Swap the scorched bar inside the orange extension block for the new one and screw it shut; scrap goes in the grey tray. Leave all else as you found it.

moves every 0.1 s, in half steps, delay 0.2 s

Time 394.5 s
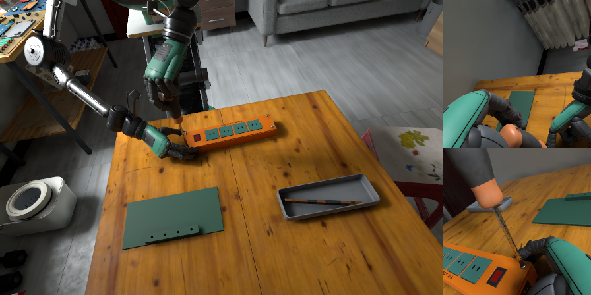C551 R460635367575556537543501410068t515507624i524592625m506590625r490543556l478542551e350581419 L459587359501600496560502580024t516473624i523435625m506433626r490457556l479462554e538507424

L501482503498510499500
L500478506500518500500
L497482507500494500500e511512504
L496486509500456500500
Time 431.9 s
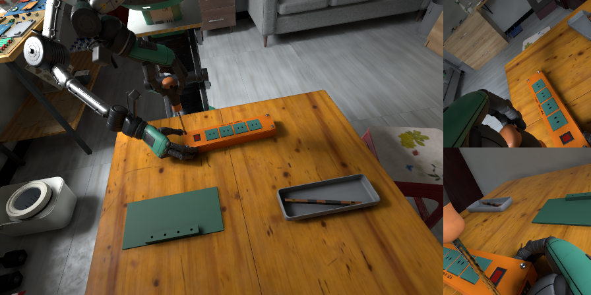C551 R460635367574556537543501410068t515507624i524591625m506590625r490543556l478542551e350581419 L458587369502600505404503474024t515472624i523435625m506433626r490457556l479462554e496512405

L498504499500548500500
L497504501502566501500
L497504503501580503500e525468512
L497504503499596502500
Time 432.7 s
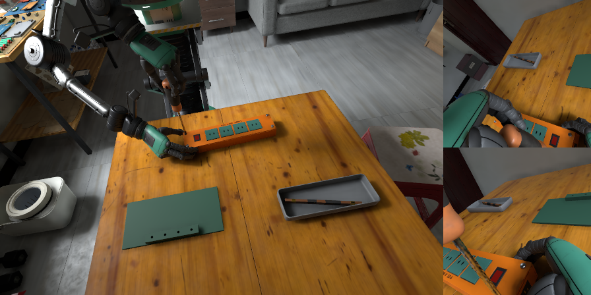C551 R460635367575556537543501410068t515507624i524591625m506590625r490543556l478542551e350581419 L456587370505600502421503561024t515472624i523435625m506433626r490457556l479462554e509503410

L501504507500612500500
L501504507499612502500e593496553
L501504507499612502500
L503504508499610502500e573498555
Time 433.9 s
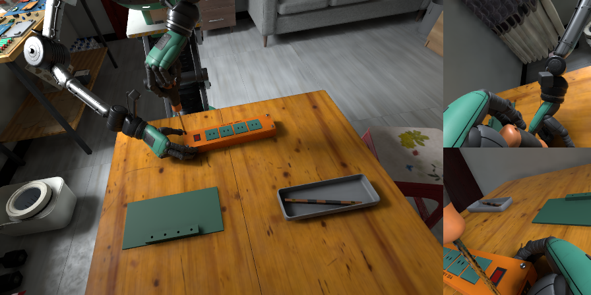C551 R460635367575556537543501410068t515507624i524591625m506590625r490543556l478542551e350581419 L457587371501600494584503554024t515472624i523435625m506433626r490457556l479462554e540503428

L506502502501570503500e520608493
L504504500500584500500
L505504498500600500500
L503504497501610503500
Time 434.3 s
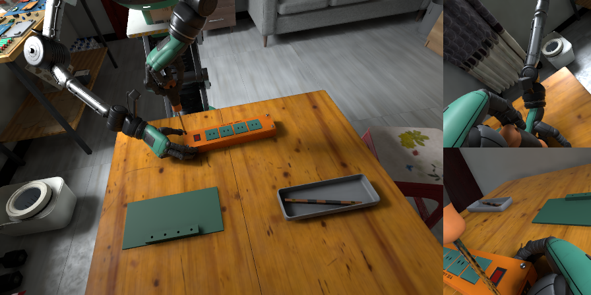C551 R460635367574556537543501410068t515507624i524591625m506590625r490543556l478542551e350581419 L458587372498600495599502512024t515472624i523435625m506433626r490457556l479462554e544523426

L503504499501612503500
L501502498502612501500e411516436
L501502496502610501500
L500502496500600500500e406494449
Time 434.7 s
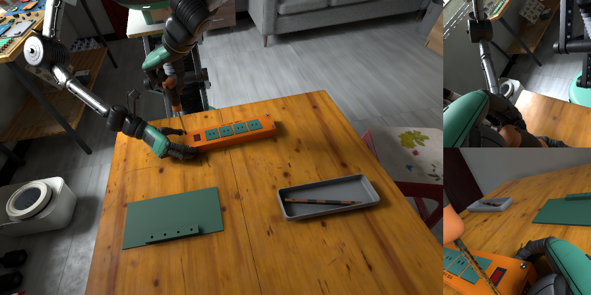C551 R460635367574556537543501410068t515507624i524591625m506590625r490543556l478542551e350581419 L458587371494600497581503441024t515472624i523435625m506433626r490457556l479462554e531530415

L499502497500586500500
L501502498501568498500e438488477
L501502498501548498500
L501494498499524497500
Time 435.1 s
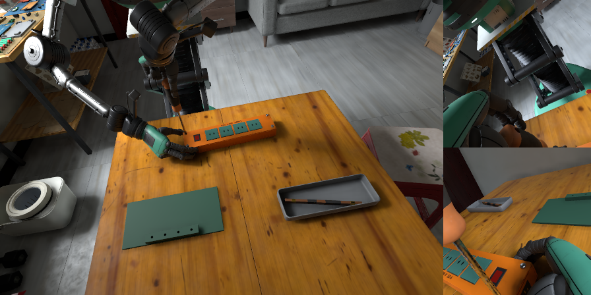C551 R460635367575556537543501410068t515507624i524591625m506590625r490543556l478542551e350581419 L458587371494600502523503403024t515472624i523435625m506433626r490457556l479462554e515529407

L500486500499504497500
L499486502500488500500
L499492502500474500500
L501498503500450500500
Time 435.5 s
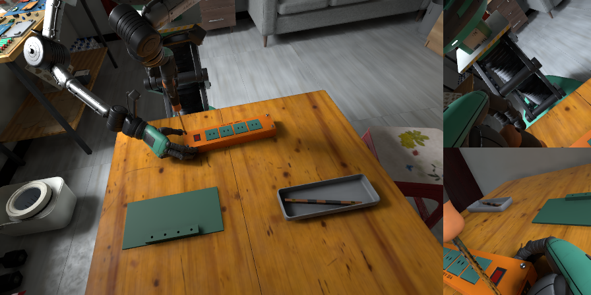C551 R460635367574556537543501410068t515507624i524591625m506590625r490543556l478542551e350581419 L458585370495600502516503401024t515472624i523435625m506433626r490457556l479462554e513528407

L501500503500428500500
L500500504500406500500
L500498506500392500500e595498553
L498496506500384500500
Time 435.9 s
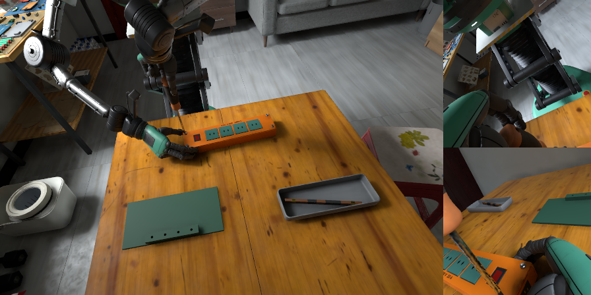C551 R460635367575556537543501410068t515507624i524591625m506590625r490543556l478542551e350581419 L458586371495600499559502419024t515472624i523435625m506433626r490457556l479462554e525529412

L497498503500382500500e587478567
L497498503499388502500
L497498503497394501500e552458553
L495498502497406501500
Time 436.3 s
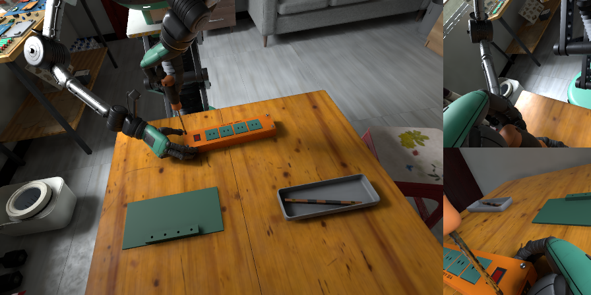C551 R460635367574556537543501410068t515507624i524591625m506590625r490543556l478542551e350581419 L458586371498600496599502486024t515472624i523435625m506433626r490457556l479462554e542526424

L495496502499418502500
L496496500500426500500
L497498501500428500500
L496500500498428499500
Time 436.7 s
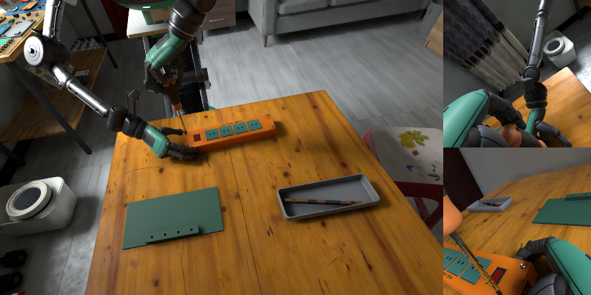C551 R460635367574556537543501410068t515507624i524591625m506590625r490543556l478542551e350581419 L457585371500600495589502545024t515472624i523435625m506433626r490457556l479462554e546516430

L496500500498426499500
L496498499501418498500
L497498497501402498500
L496498494499388497500
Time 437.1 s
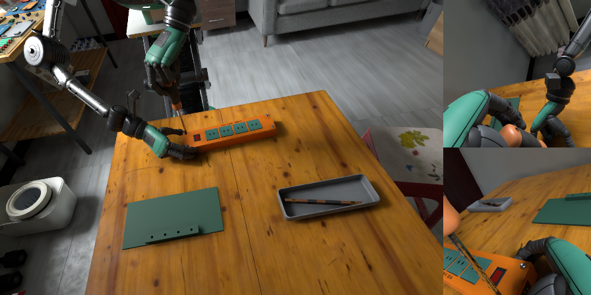C551 R460635367574556537543501410068t515507624i524591625m506590625r490543556l478542551e350581419 L457585371503600496555502584024t515472624i523435625m506433626r490457556l479462554e543513428

L496498494497382497500e418504430
L498498495499382497500e405504431
L500498496499382497500
L501498496501382496500e399516446
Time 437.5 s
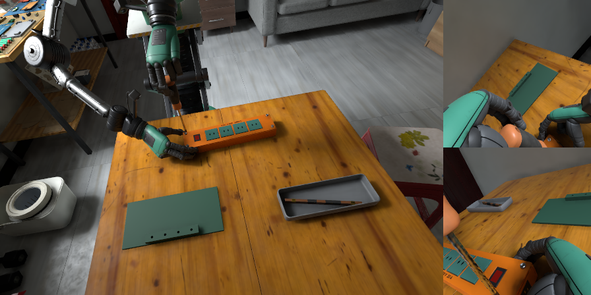C551 R460635367574556537543501410068t515507624i524591625m506590625r490543556l478542551e350581419 L456585370504600498489503599024t515472624i523435625m506433626r490457556l479462554e529514416

L501500498501382496500e399502457
L501500498501382496500e407496469
L503498499501386496500e416490479
L504498501503394497500e423476488
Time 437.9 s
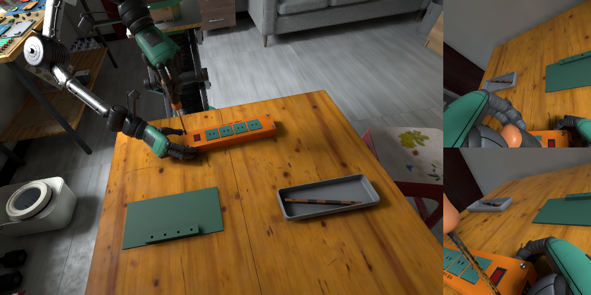C551 R460635367575556537543501410068t515507624i524591625m506590625r490543556l478542551e350581419 L457585369504600502414502551024t515472624i523435625m506433626r490457556l479462554e510515407

L504498501503408499500e438474494
L502496501501426498500
L502496501500446500500e477498497
L502500501502464501500e483494500
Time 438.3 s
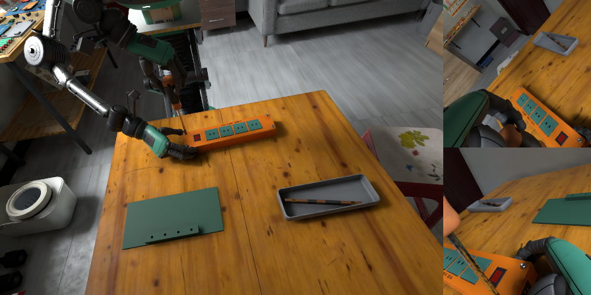C551 R460635367574556537543501410068t515507624i524591625m506590625r490543556l478542551e351580419 L457585369502600504401503488024t515472624i523435625m506433626r490457556l479462554e498512405

L500498500502482501500
L500498500
L501500503500500500500
hold
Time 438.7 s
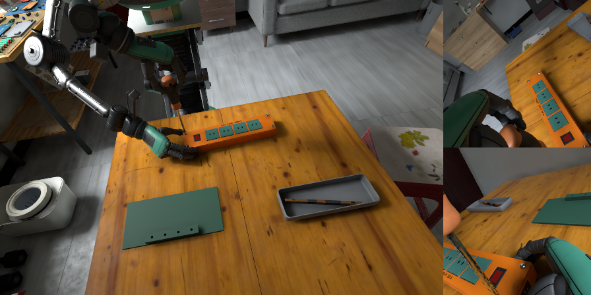C551 R460635367574556537543501410068t515507624i524591625m506590625r490543556l478542551e350581419 L457585369501600506404503471024t515472624i523435625m506433626r490457556l479462554e496511405

L500498500
hold
hold
L500502500
L502508501
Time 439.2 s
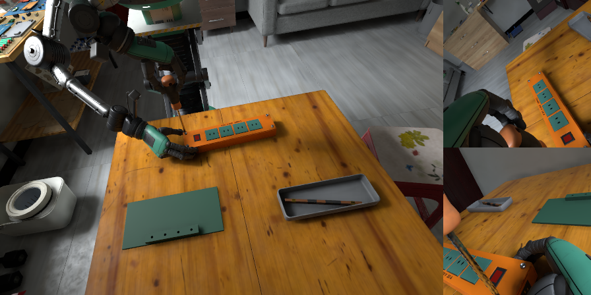C551 R460635367574556537543501410068t515507624i524591625m506590625r490543556l478542551e350581419 L457585369501600505404503472024t515472624i523435625m506433626r490457556l479462554e496511405

L502512501
L500512500500498500500
hold
L499504502
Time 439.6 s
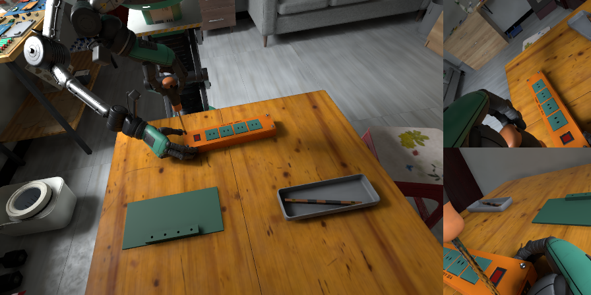C551 R460635367574556537543501410068t515507624i524591625m506590625r490543556l478542551e350581419 L458587369501600505404503471024t515472624i523435625m506433626r490457556l479462554e496512405

hold
hold
L500504500500510500500
L500504500500520500500
L497504501500536500500
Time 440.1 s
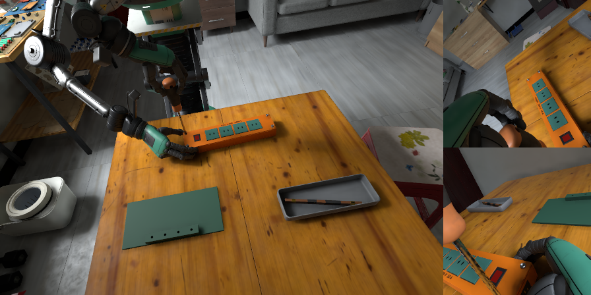C551 R460635367574556537543501410068t515507624i524591625m506590625r490543556l478542551e350581419 L458587369501600505404503473024t515472624i523435625m506433626r490457556l479462554e496512405

L497504503499548502500e510478506
L497504503499564502500
L497504503500578500500
L495504502500594500500e533466515
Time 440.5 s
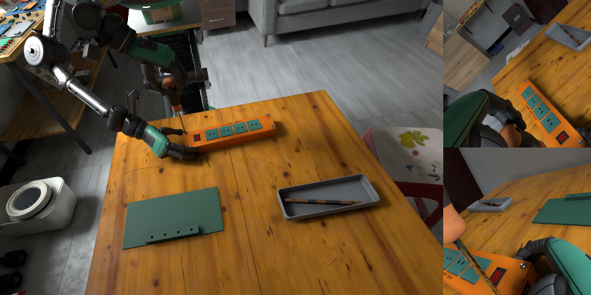C551 R460635367575556537543501410068t515507624i524591625m506590625r490543556l478542551e350581419 L457587369503600504400502504024t515472624i523435625m506433626r490457556l479462554e498508406

L497504503502604501500e553476517
L498504506502610501500e573488521
L497504507499610502500
L497504507499610502500
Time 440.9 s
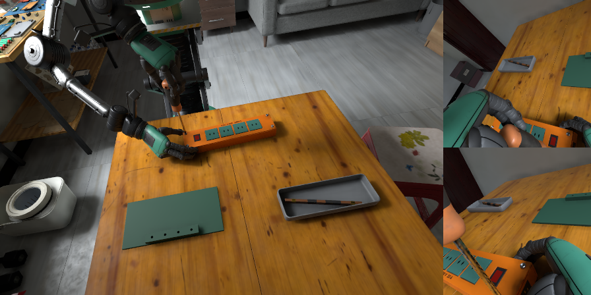C551 R460635367575556537543501410068t515507624i524591625m506590625r490543556l478542551e350581419 L456587369505600502426502567024t515472624i523435625m506433626r490457556l479462554e508503410

L499504508499610502500e586488543
L501504509500612500500e588490550
L501504509502612501500e588498555
L503504508501610503500e577502555
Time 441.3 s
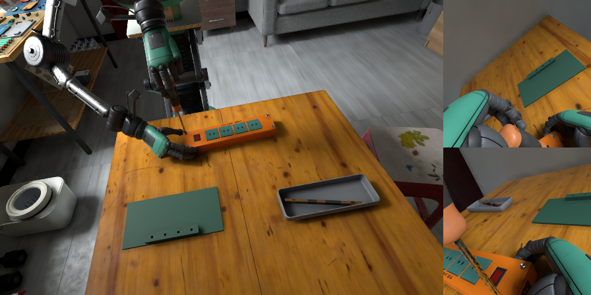C551 R460635367574556537543501410068t515507624i524591625m506590625r490543556l478542551e350581419 L456587370505600498493503600024t515472624i523435625m506433626r490457556l479462554e525501418

L503504508501608503500
L503504508501592503500e540498535
L505504504501576503500
L504504501499560502500e513506510
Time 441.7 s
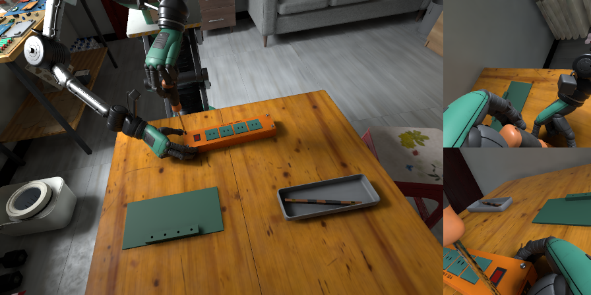C551 R460635367575556537543501410068t515507624i524591625m506590625r490543556l478542551e350581419 L456587372503600496566501575024t517473624i523435625m506433626r490457556l479462554e537500427

L503504499499550502500
L502504501499536502500
hold
hold
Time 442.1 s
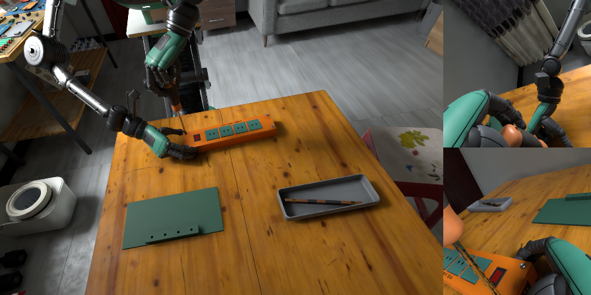C551 R460635367574556537543501410068t515507624i524591625m506590625r490543556l478542551e350580419 L457587372501600494585502552024t518472624i523435625m506433626r490457556l479462554e539502428

hold
L499504502502478501500e508514501
L499504502502458501500e513526501
L500502500500464500500
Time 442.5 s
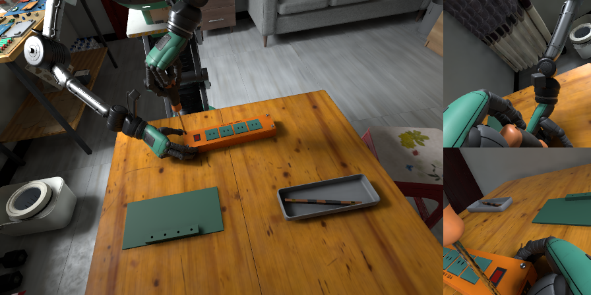C551 R460635367575556537543501410068t515507624i524591625m506590625r490543556l478542551e350580419 L456587372501600495583502556024t518472624i523435625m506433626r490457556l479462554e540503429

L501498498
L500492500500496500500
L500488500500500500500
L509482504500510500500
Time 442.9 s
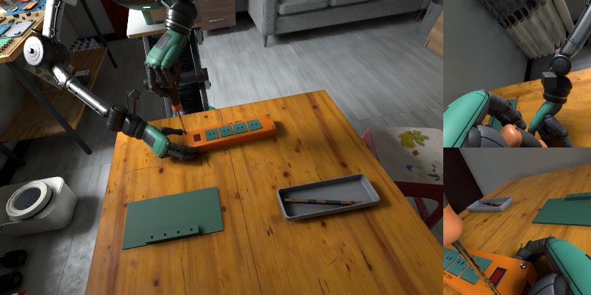C551 R460635367575556537543501410068t515507624i524591625m506590625r490543556l478542551e350581419 L456587372501600495573502568024t516472624i523435625m506433626r490457556l479462554e542506429

L520480504500518500500
L536482508500492500500e532512532
L548488511500454500500e535520536
L561490514500420500500
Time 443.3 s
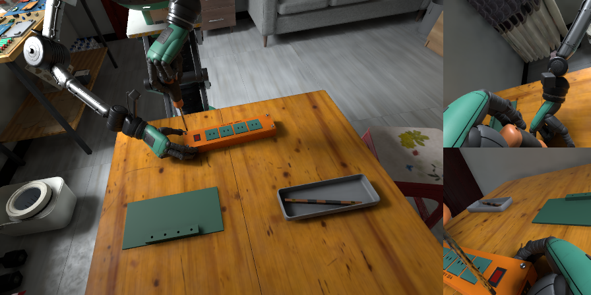C551 R460635367574556537543501410068t515507624i524591625m506590625r490543556l478542551e350581419 L460583373501600495575502566024t516472624i523435625m506433626r490457556l479462554e545506433

L572490514501404498500
L577490512499396497500e512500518
L579492512499394497500e502492505
L581494513499394497500e490492492
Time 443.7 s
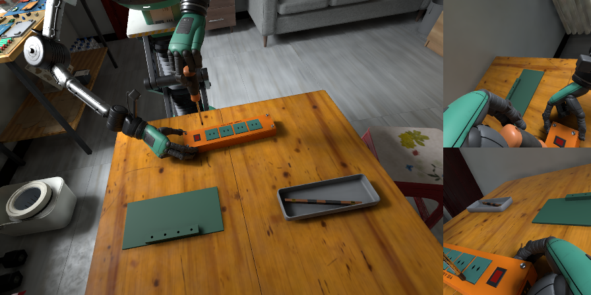C551 R460635367574556537543501410068t515507624i524591625m506590625r490543556l478542551e350581419 L476581376504600497514502599024t516472624i523435625m506433626r490457556l479462554e551508440

L582494511501394498500e485494483
L584496512501394496500e485494479
L585498513501394496500e483494478
L585500515501394496500e487502480
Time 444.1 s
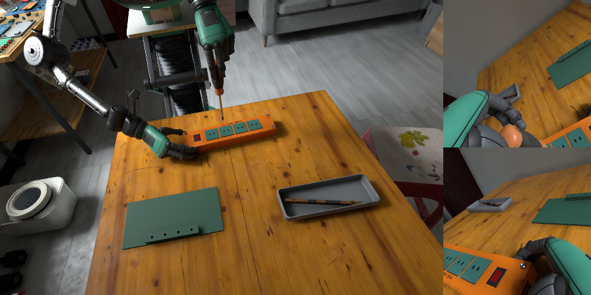C551 R460635367574556537543501410068t515507624i524591625m506590625r490543556l478542551e350581419 L491581378504600500451502587024t516472624i523435625m506433626r490457556l479462554e550507438

L585502515501394496500e490502483
L585502515501398496500e492502488
L583504514501402496500e498500495
L572506514501412496500e501510496
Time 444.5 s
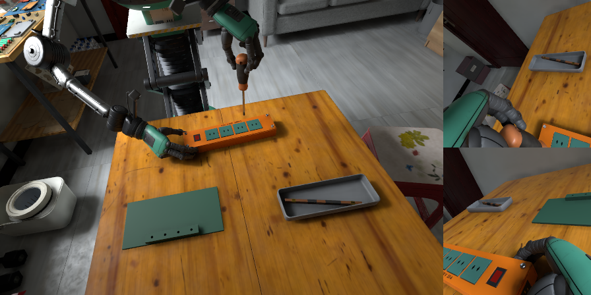C551 R460635367574556537543501410068t515507624i524591625m506590625r490543556l478542551e350581419 L508581381503600503406502533024t516472624i523435625m506433626r490457556l479462554e548508436

L560506511501426498500e503510499
L546510510503444499500
L534510507501460498500
L519510506501478498500
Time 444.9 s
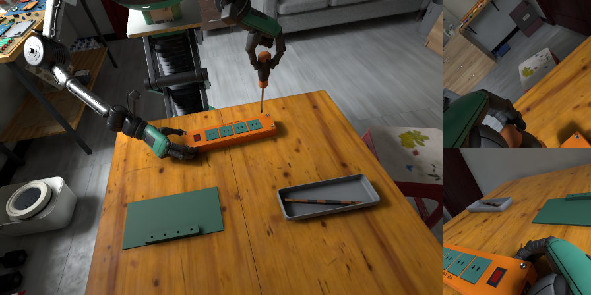C551 R460635367574556537543501410068t515507624i524591625m506590625r490543556l478542551e350580419 L522583383501600505403502477024t516472624i523435625m506433626r490457556l479462554e549510436

hold
hold
hold
hold
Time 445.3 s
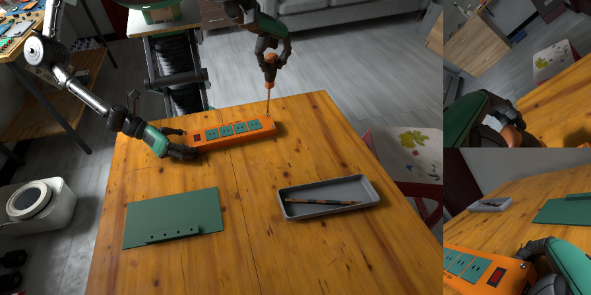C551 R460635367574556537543501410068t515507624i524591625m506590625r490543556l478542551e350580419 L524584384501600505404503471024t516472624i523435625m506433626r490457556l479462554e549511436

hold
L498498499
hold
hold
L499498502
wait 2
L500502500
L500506500
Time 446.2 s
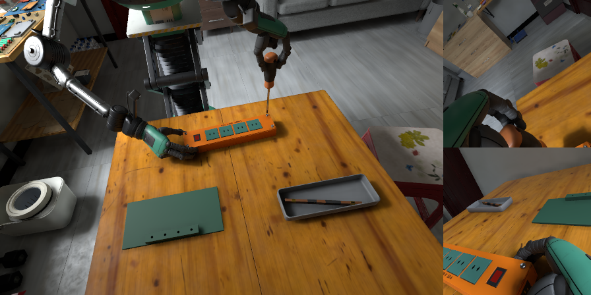C551 R460635367574556537543501410068t515507624i524591625m506590625r490543556l478542551e350581419 L523584384501600505404503471024t516472624i523435625m506433626r490457556l479462554e549511436

L500508500502502501500
L500508500
L500508500500500500500
L499508502
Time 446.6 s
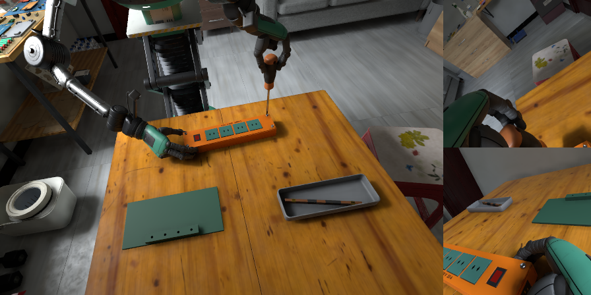C551 R460635367574556537543501410068t515507624i524591625m506590625r490543556l478542551e350581419 L523586384501600506404503472024t516472624i523435625m506433626r490457556l479462554e549512435

L499506502
hold
hold
L500502500500510500500
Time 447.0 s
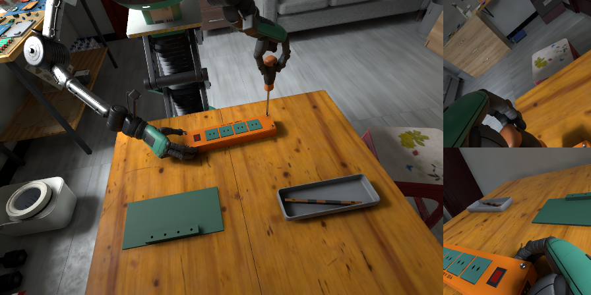C551 R460635367574556537543501410068t515507624i524591625m506590625r490543556l478542551e350581419 L523586384501600505404503472024t516472624i523435625m506433626r490457556l479462554e549512435

L498502499500520500500
L497502501500536500500
L497502501500550500500e514490525
L497504503502566501500
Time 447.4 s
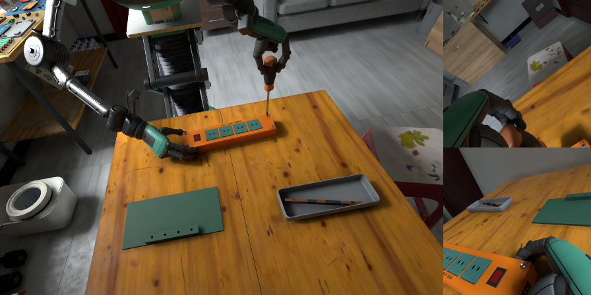C551 R460635367575556537543501410068t515507624i524591625m506590625r490543556l478542551e350581419 L523586384503600505401503489024t516472624i523435625m506433626r490457556l479462554e550512437

L497504503501580503500
L493504506501594503500e547532577
L493504506499606502500e556558602
L495504507499610502500e550572628
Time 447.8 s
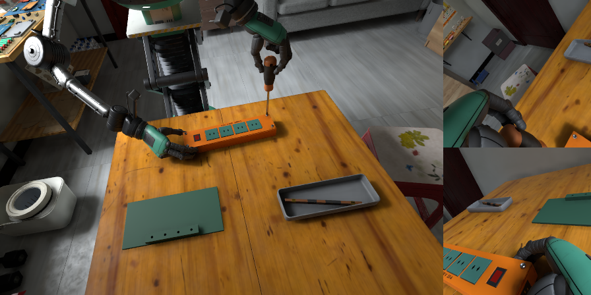C551 R460635367575556537543501410068t515507624i524591625m506590625r490543556l478542551e350581419 L522586384504600504407502537024t516472624i523435625m506433626r490457556l479462554e556513447

L499504508499612502500
L501504509499612502500
L498504510497612501500
L499504508497604503500
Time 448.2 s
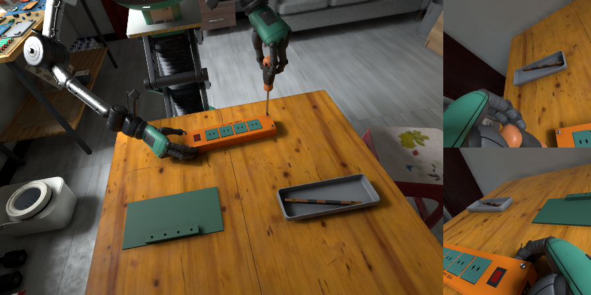C551 R460635367574556537543501410068t515507624i524591625m506590625r490543556l478542551e350581419 L522586385506600500468502595024t516472624i523435625m506433626r490457556l479462554e564526472

L501504507499598504500
L504504506499594502500
L505504504499590502500
L506504502499590504500
